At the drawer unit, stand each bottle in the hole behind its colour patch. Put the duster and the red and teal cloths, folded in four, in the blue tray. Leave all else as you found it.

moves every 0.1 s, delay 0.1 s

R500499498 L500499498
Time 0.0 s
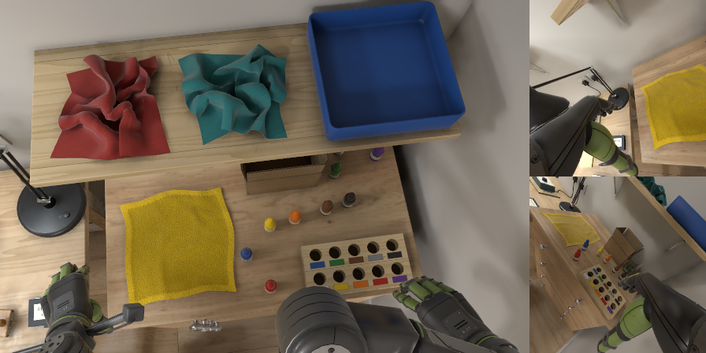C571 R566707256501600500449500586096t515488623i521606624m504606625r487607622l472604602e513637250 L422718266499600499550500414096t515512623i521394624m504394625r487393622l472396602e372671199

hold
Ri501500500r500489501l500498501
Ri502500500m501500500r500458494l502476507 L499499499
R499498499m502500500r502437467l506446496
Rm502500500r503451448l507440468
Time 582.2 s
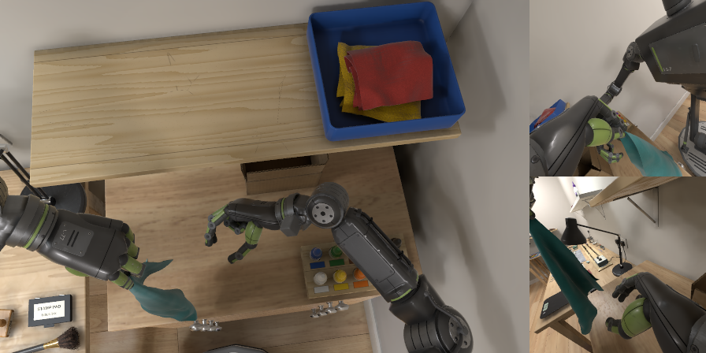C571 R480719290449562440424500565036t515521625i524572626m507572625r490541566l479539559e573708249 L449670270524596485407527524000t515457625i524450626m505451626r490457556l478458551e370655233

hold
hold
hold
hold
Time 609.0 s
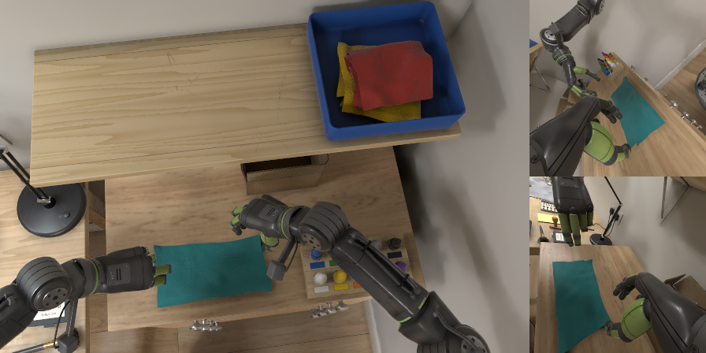C571 R494733298488598483420500560047t515515624i524578625m506578625r490541566l479540559e575697242 L440733278498598519401500490047t515484624i524422625m506422626r490460566l479461559e366674214

R497501498501494500500 L509503494
R496502498501492500500 L511504493500499500500
R494502498501490499500 L514505492500498500500
R493502498501490499500 L515505491
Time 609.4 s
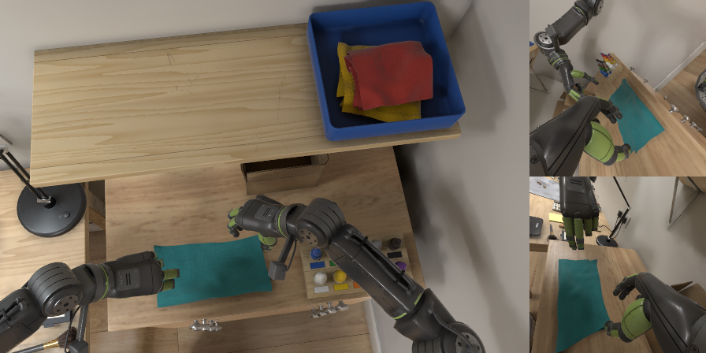C571 R493735298490598484414500552047t515515624i524578625m506578625r490541566l479540559e573698243 L444735275498598519401500489047t515484624i524422625m506422626r490460566l479461559e367675215

R494502498502489500500 L515505491500499500500
R494503498502489500500 L516506491499498500500e507497507
R494503498502489499500 L517506492e507498507
R494503498502489499500 L516505494500499500500
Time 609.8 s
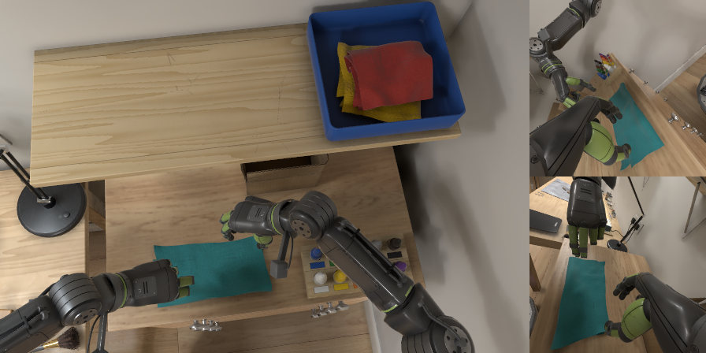C571 R490736297493599485407500537047t515515624i524578625m506578625r490541566l479540559e569699245 L451738272497598518401500486047t515484624i524422625m506422626r490460566l479461559e370674217

R494502498501490500500 L516506495
R494502498501490499500 L516506497
R493502498502489499500 L517507498
R494502498502489499500 L517506500
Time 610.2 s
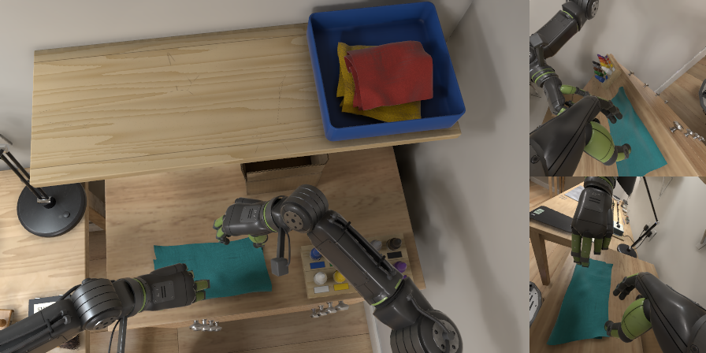C571 R488738297497599486402500521047t515515624i524578625m506578625r490541566l479540559e565699247 L458741271497598518401500486047t515484624i524422625m506422626r490460566l479461559e374675221

R493503498501489500500 L517506501
R490505497501490500500 L517506501
R485507496502490499500 L516507501
R479509494502490499500e480500508 L515508501
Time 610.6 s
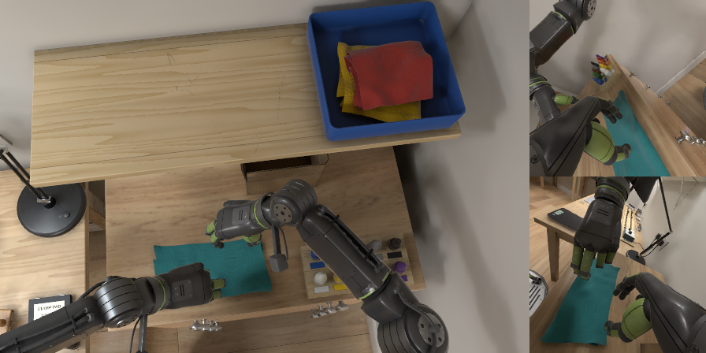C571 R484740296499599487400500505047t515515624i524578625m506578625r490541566l479540559e560700249 L466745272497598518401500486047t515484624i524422625m506422626r490460566l479461559e379677225

R474510493501490500500 L513508501
R472511493501490500500 L510510501
R473514493501491500500 L507513500
R480517494501494500500 L504514500
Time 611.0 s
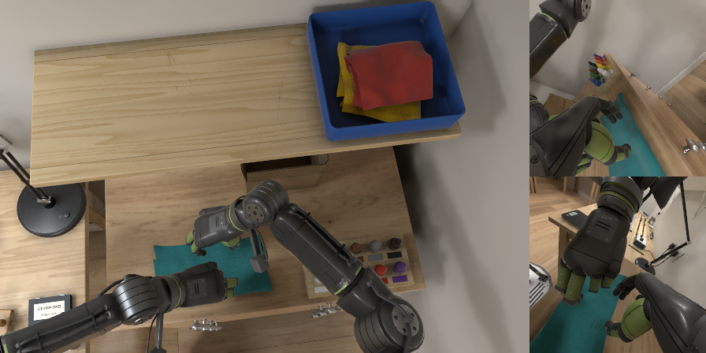C571 R473745294502599489401500490047t515515624i524578625m506578625r490541566l479540559e551701252 L471749273497598518401499486047t515484624i524422625m506422626r490460566l479461559e385680227

R488520495501496500500 L502514500e505506501
R495519497 L500512499
R498516498 L500509499
R500512498 L500506499
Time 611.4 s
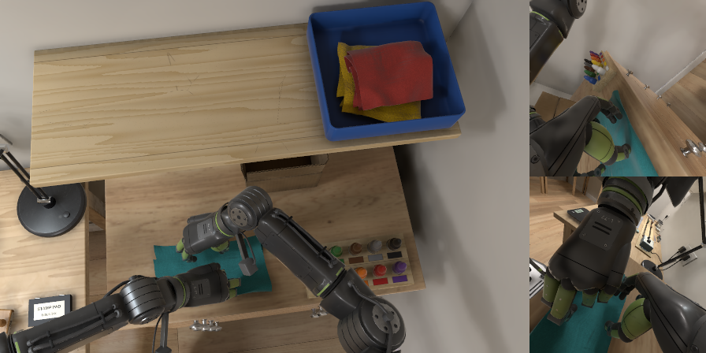C571 R468754293502599490401501485047t515515624i524578625m506578625r490541566l479540559e544704252 L472755273497598518401500486047t515484624i524422625m506422626r490460566l479461559e387683228

R500507498 L500504499
R500502498
hold
hold
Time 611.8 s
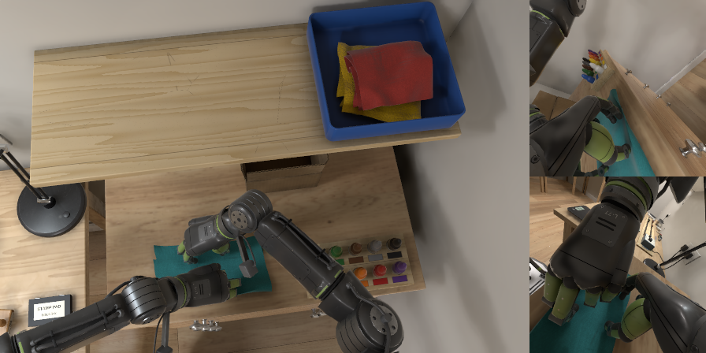C571 R469757293502599490401501485047t515515624i524578625m506578625r490541566l479540559e544706251 L472757273497598519401500486047t515484624i524422625m506422626r490460566l479461559e387685228

R500499499
R500500499 L500500499
R500501499 L499501499
R500501499 L499502499
R500502498 L499502499
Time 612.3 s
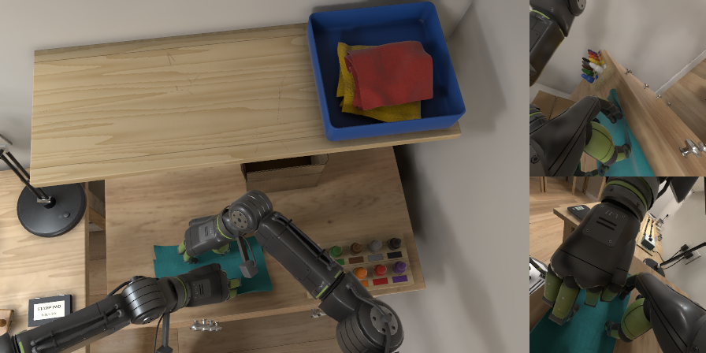C571 R469758293502599490401500485047t515515624i524578625m506578625r490541566l479540559e544706251 L472758273497598519401500486047t515484624i524422625m506422626r490460566l479461559e387685228

R500502498 L500502499
R500502499 L500501500
L500502500
hold
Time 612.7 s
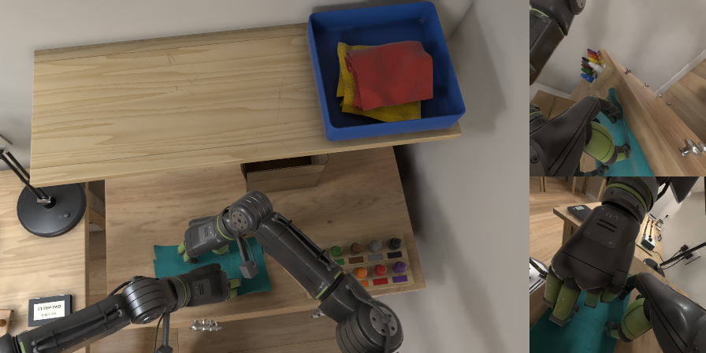C571 R468758293501600490401500485047t515515624i524578625m506577625r490541566l479540559e543706251 L472759274497598519401500486047t515484624i524423625m506422626r490460566l479461559e388685228

R501502498
Rm500501501
Li500499501
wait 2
Li499498501
R501503499 L499502499500499500500
Rm500501502 L498502499499499498500
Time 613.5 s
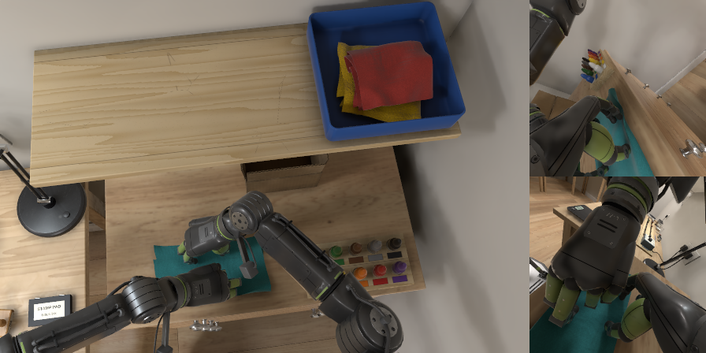C571 R468758293501600491401500485047t515515624i524578625m506577625r490541566l479540559e544706251 L472758274498598519401500486046t515484624i524423626m506422626r490460566l479461559e388686228

L498501500498500497500i500497500
Rm499502502 L499501500498500497500
R501502498 L499502500499500498500i501498499
Li501501499
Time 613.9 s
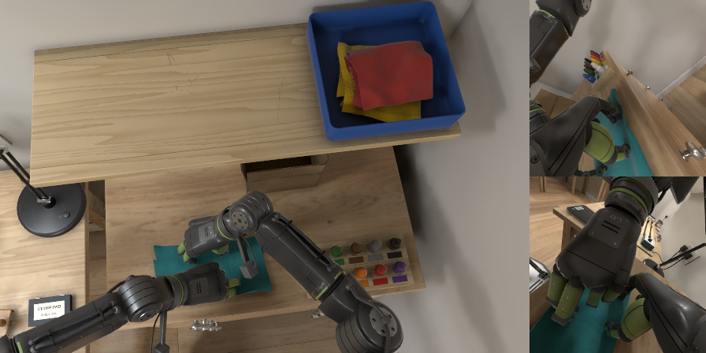C571 R468758293501600491401499485047t515515624i524578625m506577625r490541566l479540559e543706251 L472759274502599517401504486048t515484624i523421626m506422626r490460566l479461559e387687227

R501503499m500503501
L499502499
L499501499
hold
Rm500503501 L499501499500500499500
hold
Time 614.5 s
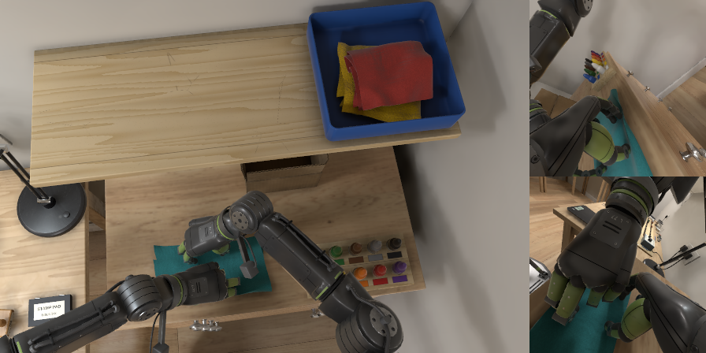C571 R468758293501600490401500485047t515515624i524578625m506577625r490541566l479540559e543706251 L472758274502599516401504486047t515484624i524422625m506422626r490460566l479461559e387687226

hold
Rt500505500i500495500m500495500 Lt500496500i500505500m500506499
R501502499 L499502499
Rt500505500i500495500m500495500 Lt500496500i500504500m500505500
Rt500504500i500495500m500495500 Lt500496500i500504500m500504500
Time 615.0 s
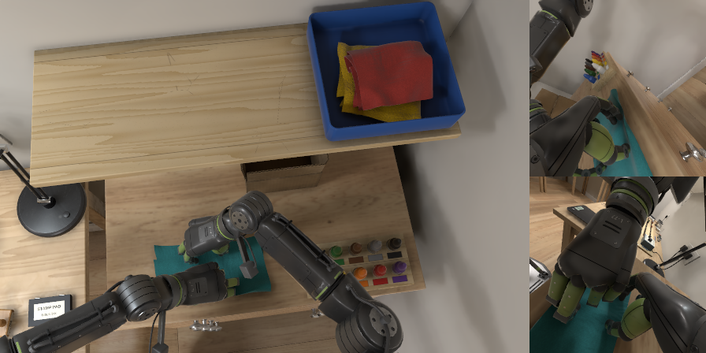C571 R468758293501600490401500485040t515519624i524574625m506575625r490541566l479540559e543706251 L472758274502599516401505486042t515483624i524425625m506427625r490460566l479461559e386688226

R501502498t500504500i500495500m500495500 L500501499t500496500i500504500m500504500
Rt500504500i500495500m500495500 Lt500501500i500504500m500505500
Rt500504500i500495500m500496500 Li500504500m500504500
R502502499t500504500i500495500m500496501 Li500504500m500505500
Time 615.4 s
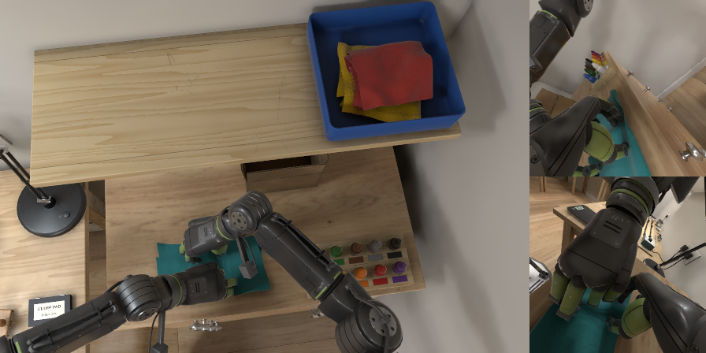C571 R468758293501600490401500485030t515523624i524568625m507569625r490541566l479540559e543706251 L471759274502599516401505486035t514481624i524430625m506432625r490460566l479461559e386688226

Rt500504500i500495500m500496501 L500501499i500504500m500505500
R501503499t500505500i500495500m500496501 Li500504500m500505500
Rt500505500i500495500m500496500 L499502499i500504500m500505500
Rt500505500i500495500m500496500 Li500504500m500505500
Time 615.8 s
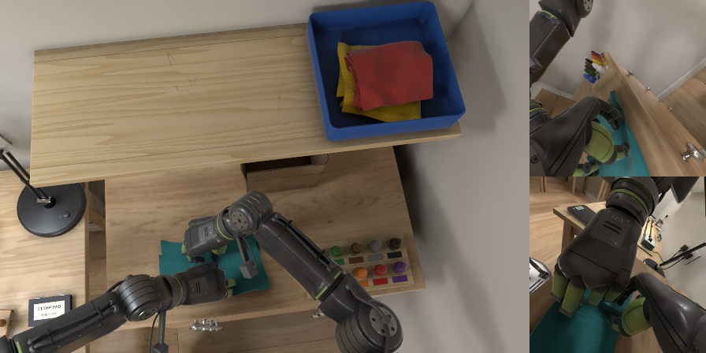C571 R468758293501600491401500485020t515527624i524562625m507564625r490541566l479540559e543706251 L472759274503599516401505486030t514482624i524435625m506438625r490460566l479461559e386688226

Rt500505500i500495500m500496501 Li500505500m500505500
R501502498t499505500i500494500m500496501 Li500505500m500505500
Rt499506500i500494500m500496501 Li500505500m500505500
Rt500506499i500494499m500495500 Li500505500m500505500
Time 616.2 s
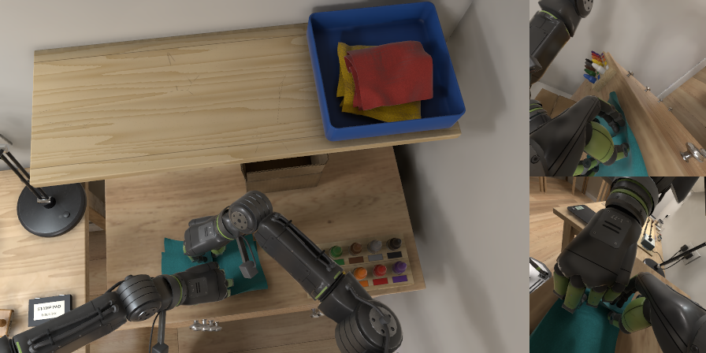C571 R468758293502600491401500485010t515532625i524556626m507558625r490541566l479540559e543706251 L472759274503599516401505486024t514482624i524440625m506444625r490460566l479461559e386688226

Rt500507499i500493499m500495500 L499502499i500506500m500505500
Rt500508499m500495500 Li499506500m500505500
Rt500505499i499498499m499498499 Lt501500500i499507499m500505499
R502503499t500511497i498496498m499495498r500500498l500500499 Li499508498
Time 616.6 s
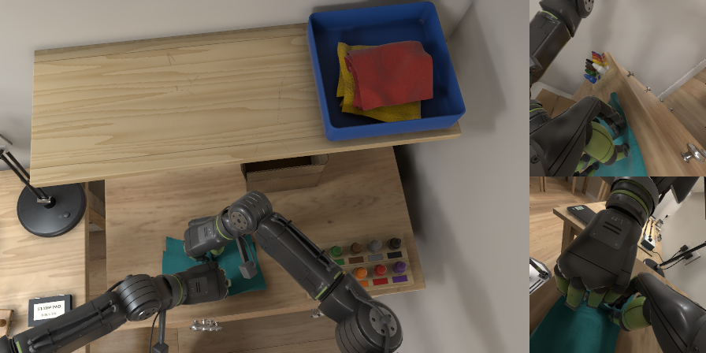C571 R468758293501600491401500485004t515534625i525551626m507555626r490541566l479540559e543706251 L472758274503599516401505486020t514483624i524445626m507450626r490460566l479461559e386688226

Rt501514496i497494498m499494497r500500497l500500497 Lt501494500i500504499m500501500
Rt501513496r500500497 Lt501490499i499503499m499502499r500500499l500499499
Rr500500497l501500498 Lt502486499i499503499m499504498r500500497l501500497
R501502499r500500497l501501498 Lt502488499i499504499m499505498l501500497
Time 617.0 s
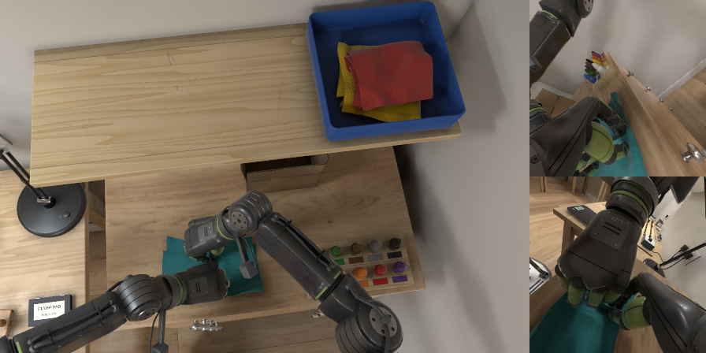C571 R468758292502600490401500485002t515536625i524551626m506554626r490541563l479540557e543706251 L472759274503599516401505486013t514480624i524450625m506452625r490460566l479461559e386688226

Rr500500497l500501498 Lt501491499i499504499r500500497l501499497
Rr500500497l500500498 Lt501492498i499505498r500500497l501500497
Rl500500498 Lr500500497l500500498
Rr500501497l500501498 Lt501493499r500500497l500500498
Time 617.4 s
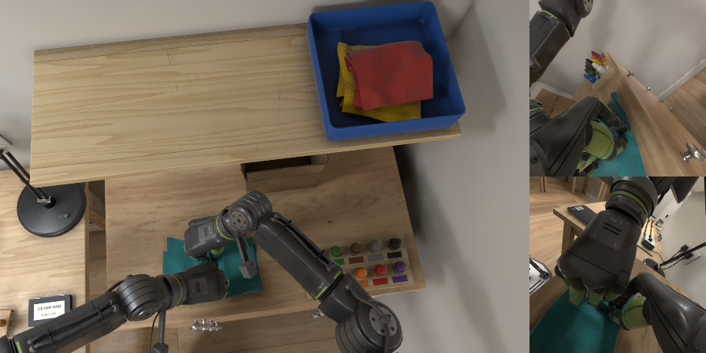C571 R468758292502599490401500485002t515536625i524551626m506554626r490541560l479540554e543706251 L472759274503599516401505486003t514472624i523454624m506454625r490460562l479460555e386688226

Rl500501498 Li499503499r500499497l500499498
Ll500499498
Rr499501499l500501499 Lr500499498
Lt501493498l500499499
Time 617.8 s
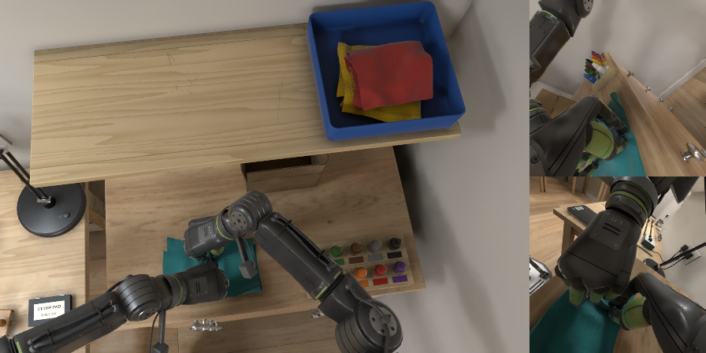C571 R468758292502599490401500485002t515536625i524551626m506554626r490541557l479541552e543706251 L472759274503599516401505486002t514471624i523454624m506454625r490459558l479460552e386688226

Rr500501499 Lr499499499
R501503499r500501499 L500502499r499499499l500499499
hold
Lr500499499
R501502499
Lr500499499
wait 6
R501503499
hold
hold
hold
R501502499 L499502499
hold
hold
hold
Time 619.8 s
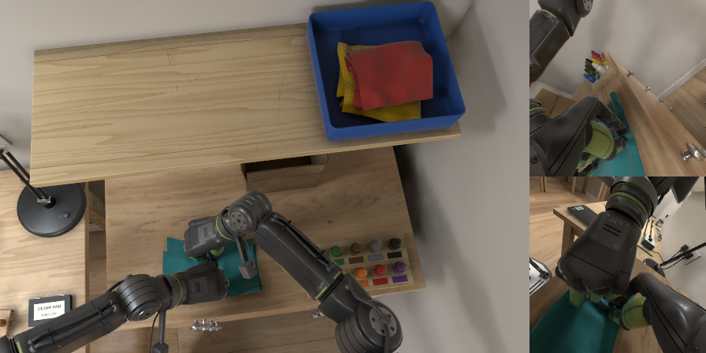C571 R468758292502600490401500485002t516536625i524551626m506554625r490543556l478542551e543706251 L472759274503599516401505486000t514470623i523455624m506455624r490457556l478458551e386688226

R502500499 L499500498
R502498499 L499497498
R501494499 L500493498
R500490498500500500500 L500488498t501494499
R500486498 L500484497t501497500i500501500m500501500r500500501l500500501
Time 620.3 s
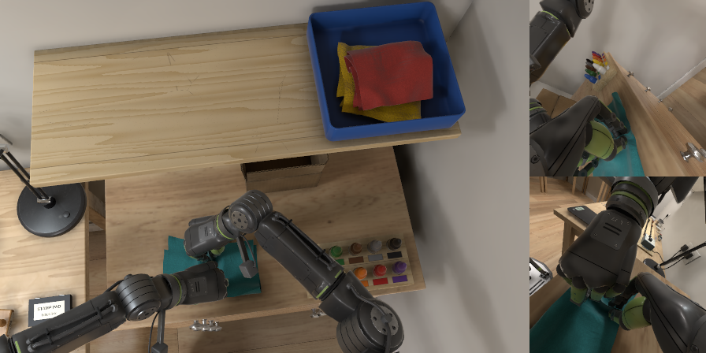C571 R469756292502599490401500485001t516536625i524551626m506554625r490543556l478542551e544706251 L472757274503599516401505486000t514470623i523455624m506455625r490457556l478458551e386687226

R501484498 L500483497t501498500r500501503l501501502
R500486498 L500486497r500501503l501501503
R500489498 L500488498t501497500r500501503
R500492498 L500491499
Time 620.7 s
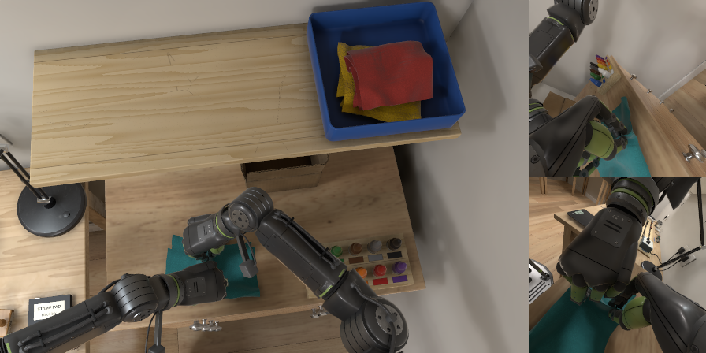C571 R469751292502599490401500485001t516536625i524551626m506554625r490543556l478542551e545704252 L472751273503599516401505486001t514471624i523456623m506454625r490458559l479459553e385684226

R500494498 L500494498i500499500l500500501
L500497498
R500498499
Lt501496499
hold
